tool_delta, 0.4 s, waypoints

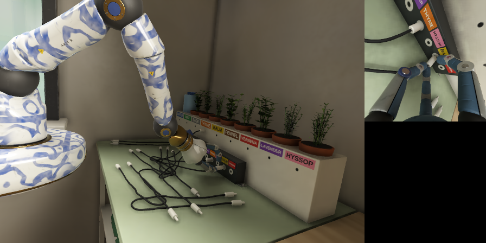R 129 280 710, 68 63 39, 70 -37 -61, 16, tips 0 -4 148, 31 18 146, -6 7 149. Base. Camera 321, 1 17 99, 100 -8 0

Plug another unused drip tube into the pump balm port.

R502501501500500500488t500511494i485491500m510491493 B501500499
